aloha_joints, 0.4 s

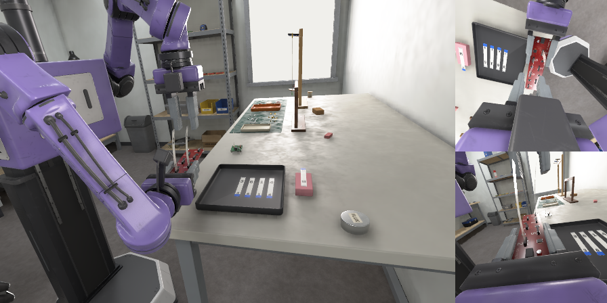R joints 112 0 4 80 115 -116 70, 496 -25 89, -26 97 0, 97 26 0, 49. L joints 147 -11 31 78 15 -81 -18, 510 -5 193, -1 0 -100, -97 -24 1, 28. Torso joints 663. Camera 816 -465 330, -39 85 -37, 92 38 -9
[2.560, -0.199, 0.534, 1.361, 0.258, -1.412, -0.317, 0.30, 1.949, 0.004, 0.064, 1.399, 2.005, -2.019, 1.221, 0.52, 0.663]

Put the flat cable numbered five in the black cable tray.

[2.522, -0.224, 0.551, 1.315, 0.245, -1.417, -0.296, 0.30, 1.948, 0.005, 0.064, 1.397, 2.005, -2.020, 1.223, 0.42, 0.663]
